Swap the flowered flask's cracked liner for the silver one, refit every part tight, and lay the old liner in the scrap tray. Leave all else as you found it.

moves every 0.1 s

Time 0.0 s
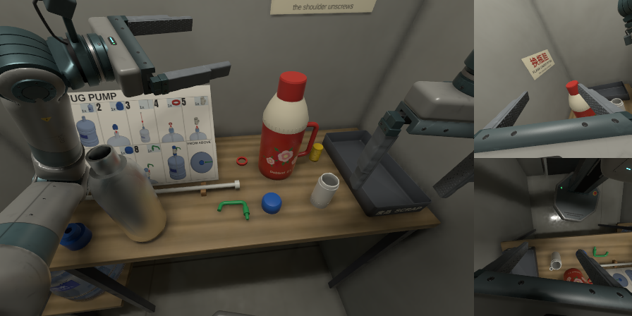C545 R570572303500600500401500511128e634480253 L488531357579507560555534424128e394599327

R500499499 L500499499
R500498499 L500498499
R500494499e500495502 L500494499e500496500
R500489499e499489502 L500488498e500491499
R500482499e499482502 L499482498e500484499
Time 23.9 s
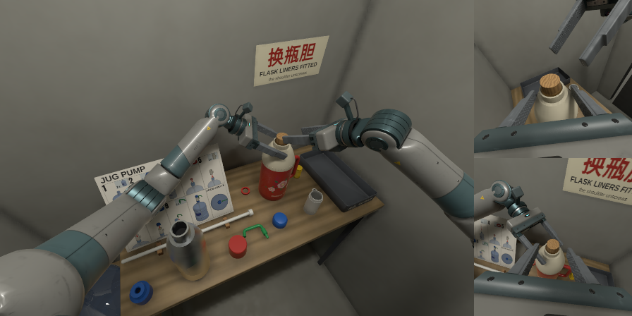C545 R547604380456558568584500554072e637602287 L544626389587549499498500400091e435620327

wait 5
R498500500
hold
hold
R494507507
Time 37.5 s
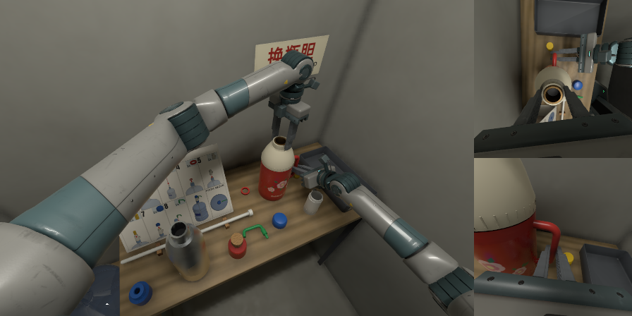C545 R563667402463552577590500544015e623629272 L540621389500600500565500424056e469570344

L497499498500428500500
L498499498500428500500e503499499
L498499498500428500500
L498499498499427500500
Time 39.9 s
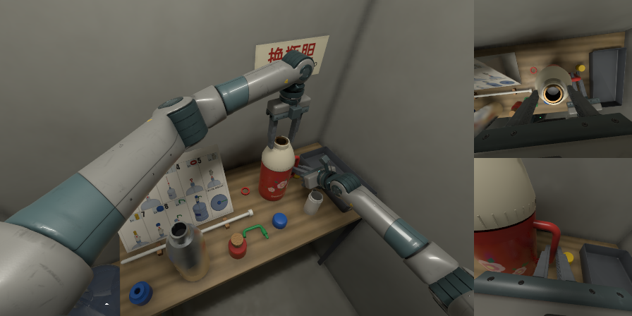C545 R563668402463552577590500544015e623629272 L540621388500600500595500533076e468567344

L499499498500574500500
L498499498500574500500
L498498499500574499500
L499499499500574499500
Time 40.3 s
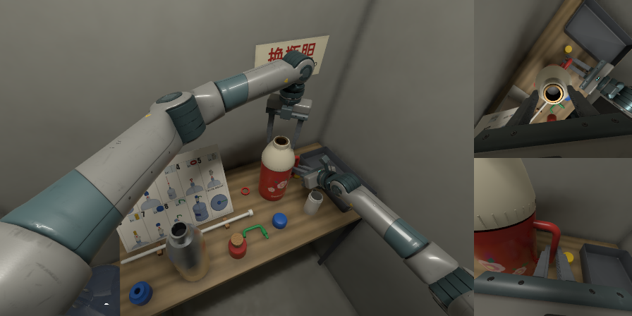C545 R563668402463552577590500544015e623629272 L540621388499600500590500456076e467565345

L499499499500574499500
L499499498500574500500e504496500
L499499498500574500500
L499498498500574500500
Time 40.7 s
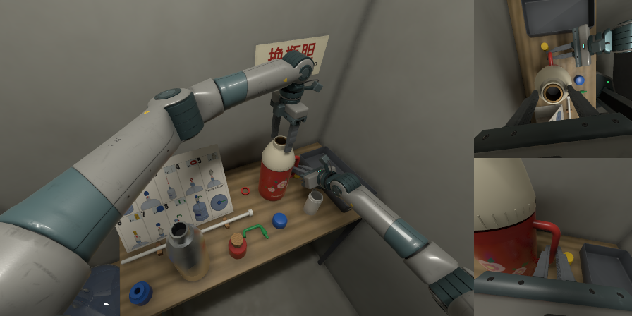C545 R563668402463552577590500544015e623629272 L540621388500600500533500406076e467563345

L499498499500574500500
L498499499500574500500
L498499499500574500500
L498499498500574500500
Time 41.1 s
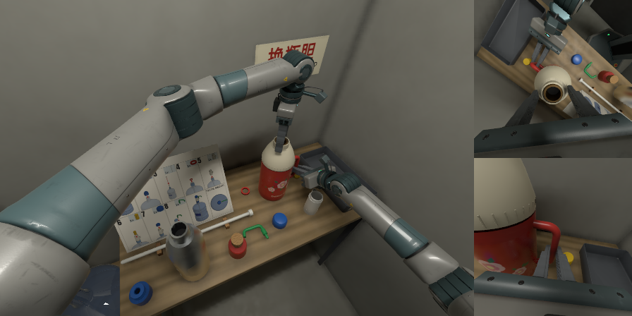C545 R563668402463552577590500544015e623629272 L540621388500600500456500410076e467561345

L498499499500574500500
L499499499500573500500
L499499499500568500500
L499499498500559500500
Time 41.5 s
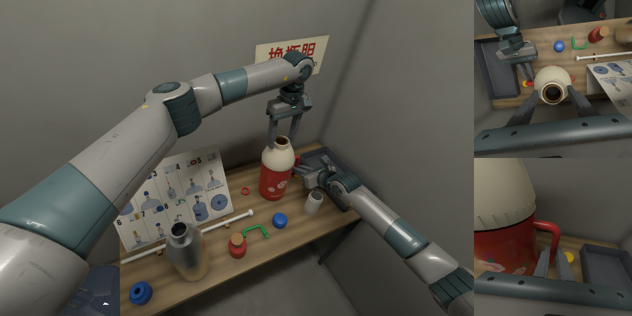C545 R563668402463552577590500544015e623629272 L540621388500600500406500466076e466560346

L498499498500541500500
hold
L498499499500510500500
hold
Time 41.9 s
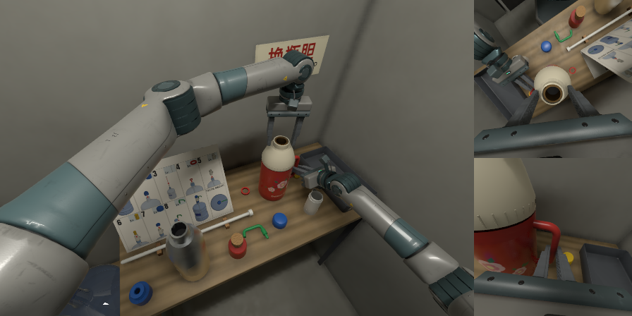C545 R563668402463552577590500544015e623629272 L540621388500600500400500501076e466559346

hold
hold
L499499498500500500460
L499499498500500500460
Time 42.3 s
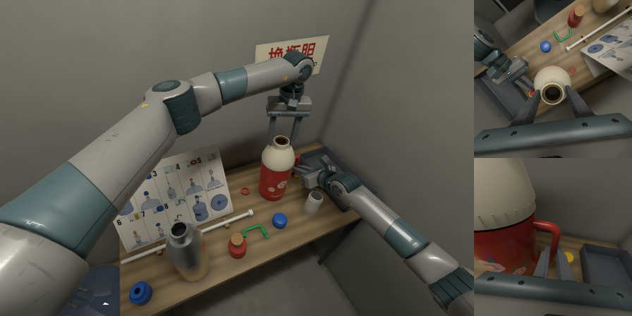C545 R563668402463552577590500544015e623629272 L540621388500600500400500502057e466559346

L499499498500500500460
L498499499500500500490
L498499498500498500490e502505498
L498499498500488500490
L498498498500475500500
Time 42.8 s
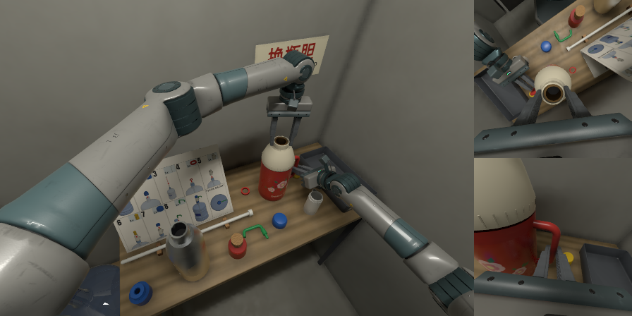C545 R563668402463552577590500544015e623629272 L540622388500600500400500499056e466560346

L498498499500456500500
L498498499500441500500
L498498498500431500500
L498498498500426500500
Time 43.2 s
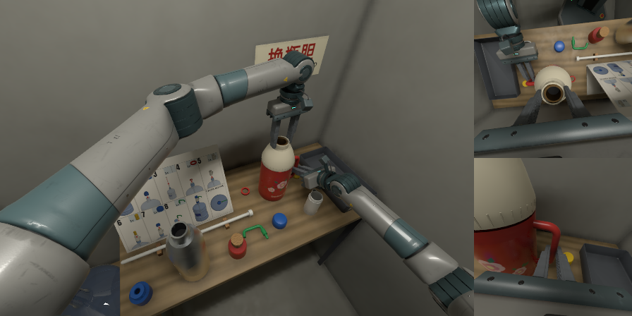C545 R563668402463552577590500544015e623629272 L540622388500600500414500449056e467561345

L498498498500424500500
L498498499500424500500
L498498499500423500500e505508498
L498498498500423500500
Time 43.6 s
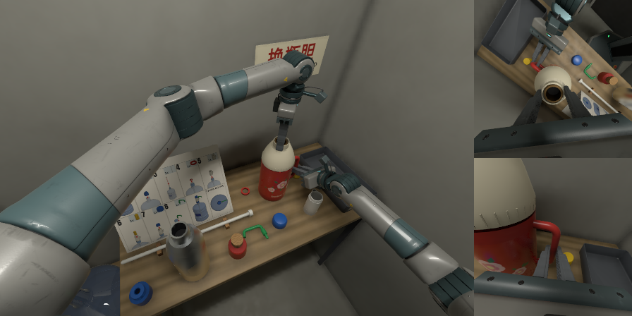C545 R563668402463552577590500544015e623629272 L540621388500600500477500403056e467562345

L498498498500423500500
L498498498500424500500
L498499499500424500500
L498499498500423500500
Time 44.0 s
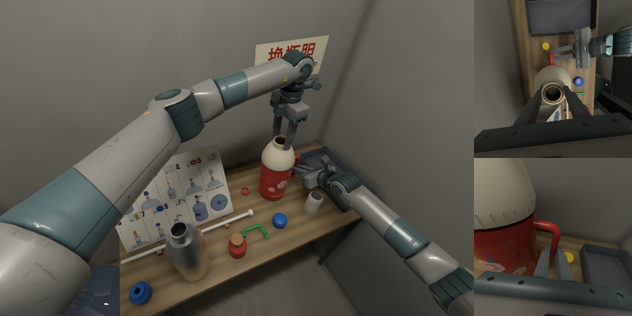C545 R563668402463552577590500544015e623629272 L540621388500600500555500416056e467564345

L498499499500423500500
L498499498500423500500
L498499499500423500500
L498499498500423500500e507509498
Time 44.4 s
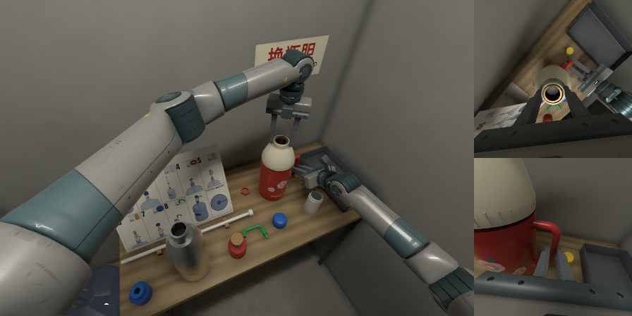C545 R563668402463552577590500544015e623629272 L540621388500600500598500483056e467565345

L498499499500423500500
L498499498500423500500
L498499499500423500500
L498499498500425500500
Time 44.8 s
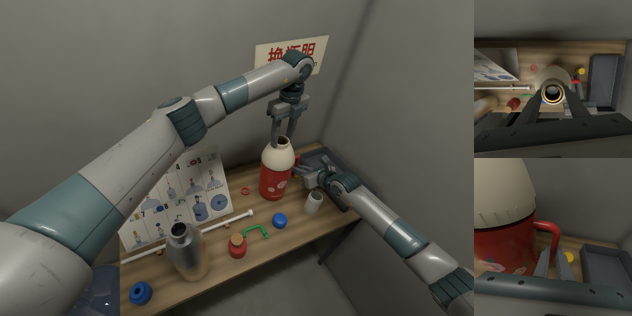C545 R563668402463552577590500544015e623629272 L540621388500600500580500560056e468568344

L498499499500434500500
L498498499500447500500
L498496499500465500500
L498494498
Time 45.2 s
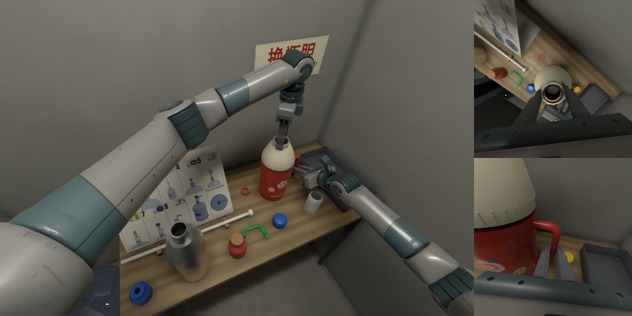C545 R563668402463552577590500544015e623629272 L540621388500600500531500595056e469570344

L498491498
L498490498
hold
hold
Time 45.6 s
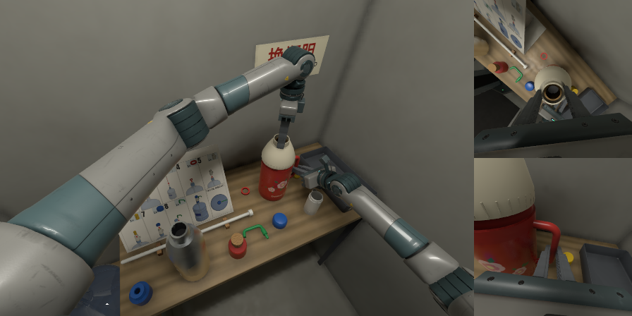C545 R563668402463552577590500544015e623629272 L540618388500600500524500597056e469569344

hold
hold
L499486499e504487501
R499499499500500499522 L498472499e502476502
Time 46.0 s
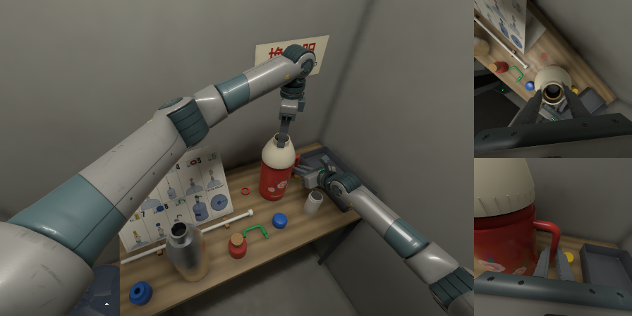C545 R563668402463552577590500544015e623629272 L540617388500600500524500597056e469568344

L498452499e502458503
R499498497e499500502 L497439498e500445502
R502493491e507496497 L492432499503501498500e489442503
R506486483500500500503 L485434499506501495500e473445506
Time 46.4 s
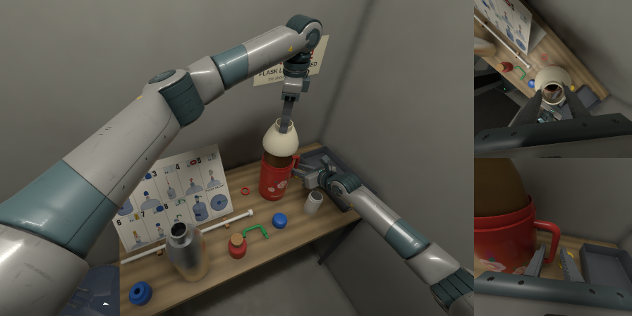C545 R564667401463552577590500543040e623629271 L539599388501600502524498597056e468554345

R510477474 L474452499511502492500e447465509
R512469468 L464471499515502489500
R509459470499499499513 L455487498518503486500
R504449476497498499500 L450493499521504484500
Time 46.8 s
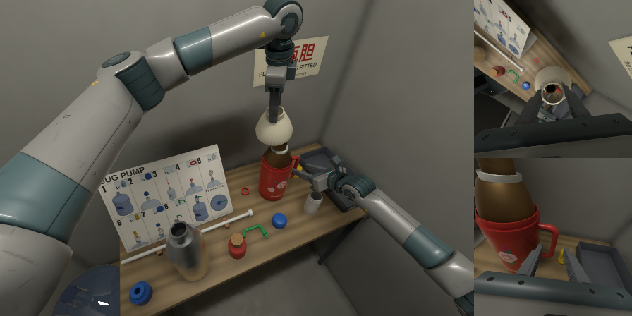C545 R567658392463553576590500544053e630626265 L529590389512598518525479594056e447546348

R499439484496496498514 L446495499523504482500
R495433490496496498500 L444495498524505482500
R493431492496496497514 L444495497525505482500
R491430493495496497500e513465529 L444493496525505482500
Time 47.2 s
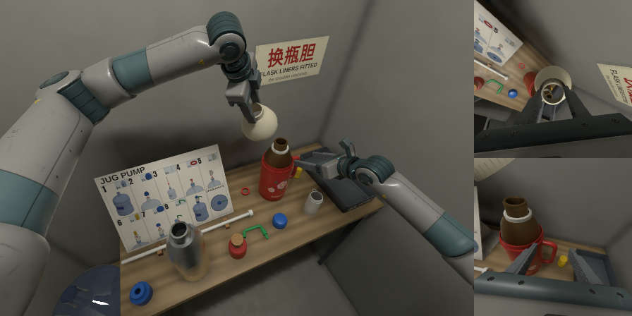C545 R567639389462557573588500547081e637618268 L513589389531585541523451584056e416554346

R486431491495495497508 L444493496525505482500
R478436487495495497500 L445492496525504482500
R467445482495495497500 L450492496522504485500
R456456477495496498500 L460493495518503488500e439525460
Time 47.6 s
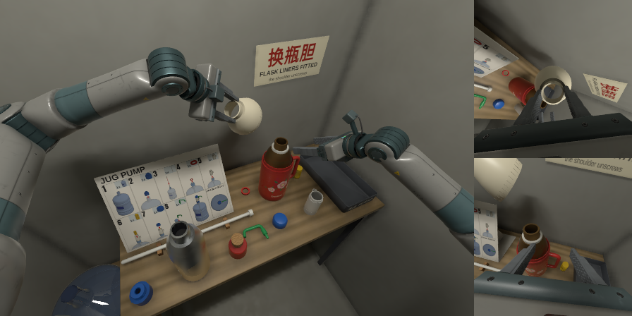C545 R560619385460562568586499551089e639608278 L497587389547565559515428568056e388566334

R454468477496496498500 L473495496512502492500
R459478479497497498500 L485496497507501495500
R471486485
R484492491
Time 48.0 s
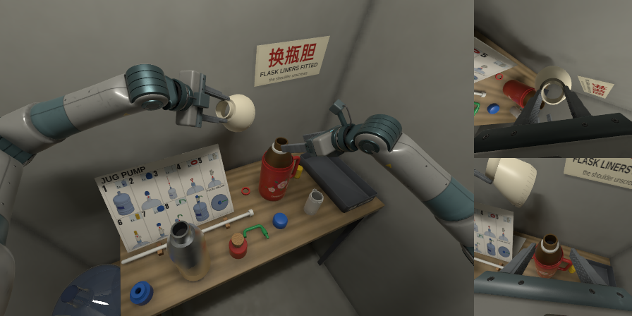C545 R548613380460565565585499553089e635606286 L492586388552558563512422562056e378569326

R492495495499499500500
hold
hold
hold
hold
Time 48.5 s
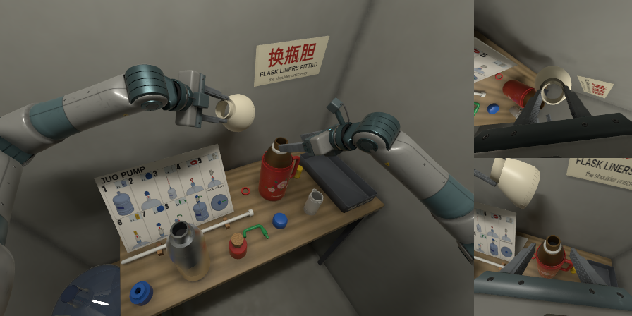C545 R547612379459565564584500554089e634605288 L492586388552558563511422561056e378569326

hold
hold
R501499499 L502499500
hold
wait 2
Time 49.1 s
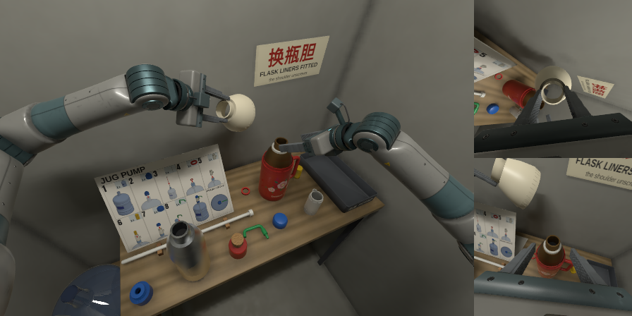C545 R547612379459565564584500554089e634605288 L492586389552558563511422561056e378570326

hold
L500499498
hold
R500501499
R496507505
R491514512
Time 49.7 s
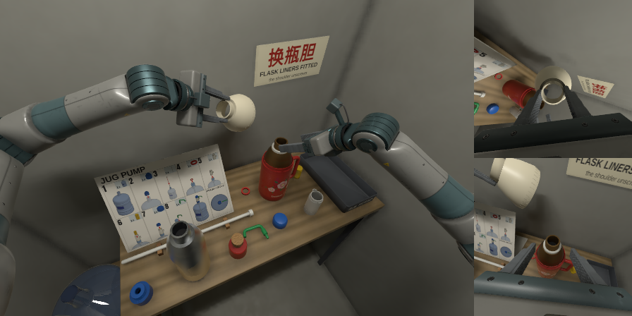C545 R547613380459565564584500554089e633606288 L492586389552558563512422561056e378570327

R486521519
R483525523
R483525523
R485522521
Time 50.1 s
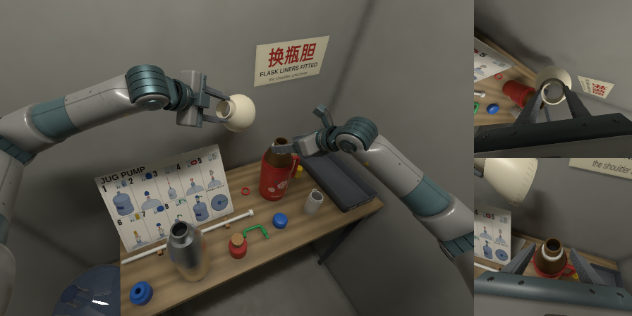C545 R542621387459565563584500554089e628610291 L492586388552558563511422562056e378570326

R490515514
hold
R498502502
hold
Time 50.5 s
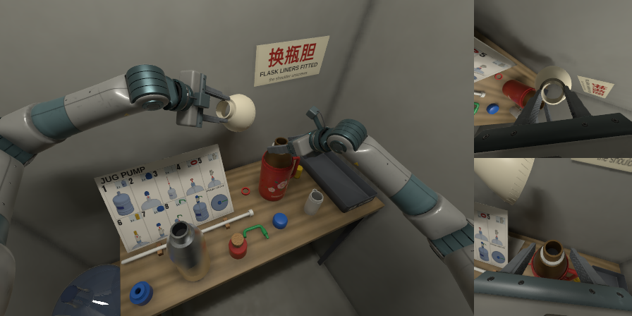C545 R540624390459565564584500554089e625612292 L492586388552558563511422561056e378570326

hold
R500499499500500500466
hold
hold
hold
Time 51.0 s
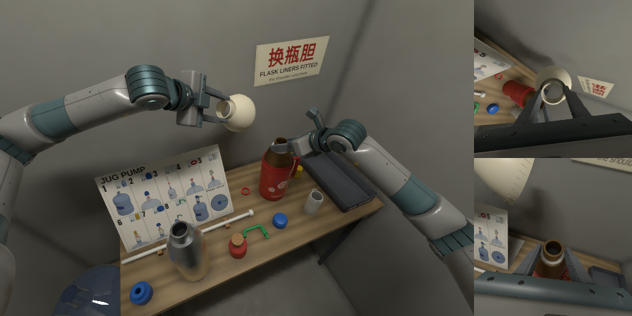C545 R540624390459565564584500554060e624612292 L492586388552558563511422561056e378570326

R500497499
R500487499500500500494
R499475498
R497463494500499500500
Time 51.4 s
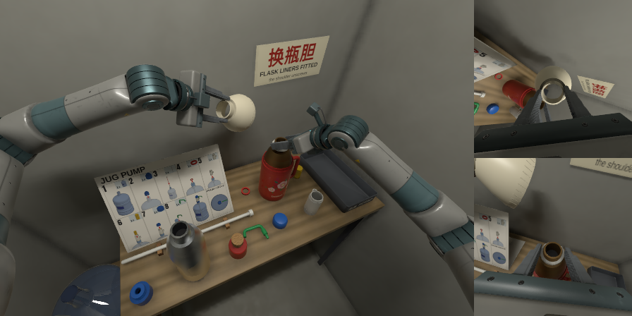C545 R540620390459565564584500554060e625610293 L492586388552558563511422561056e378570326

R492458486500497500500
R481468469500492500500
R471483451500488500500
R463497438500485500500e505503493
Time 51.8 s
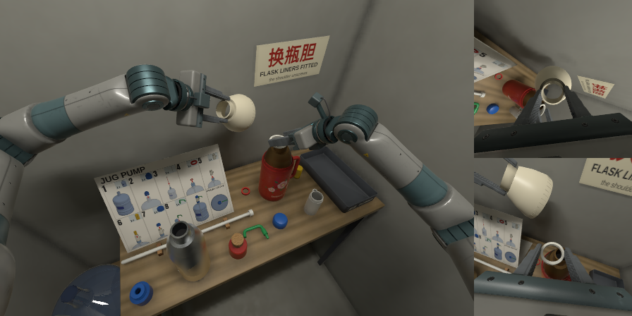C545 R534611381454565560580500560060e625606296 L492586388552558563511422562056e378570326

R459504431500483500500
R457507429500482500500
R457509428500482500500 L500499499
R457512428499481500500
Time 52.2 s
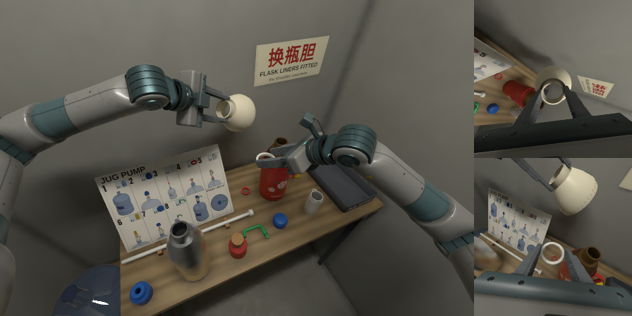C545 R521613360444565552568499574060e626609293 L492586389552558563511422561056e378570326

R458516429499481501500
R460526432499480500500
R463536436500480500500
R468548444500479500500e498525476
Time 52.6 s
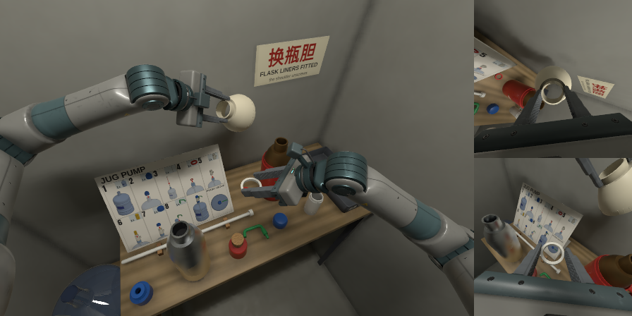C545 R509621340435566539551499586060e624615290 L492586389552558563511422561056e378570326

R473558452500480501500e501525472
R478565460500480501500e504523469
R483570467500482501500e503522469
R486573472500483500500e501519473
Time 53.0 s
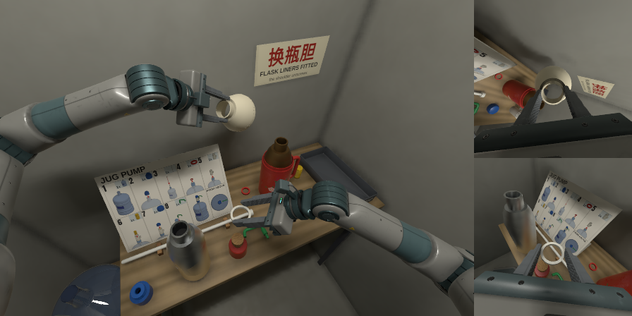C545 R502641328428565525532500595060e624623281 L492586389552558563511422561056e378570327

R489572476500485500500
R492563483
R496551490500494500500
R498532494
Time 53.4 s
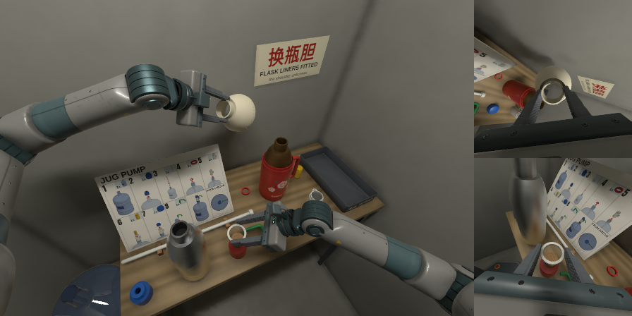C545 R499660323426565516521500598060e624628273 L492586389552558563511422561056e378570327

R500517497
hold
hold
hold
R500499499
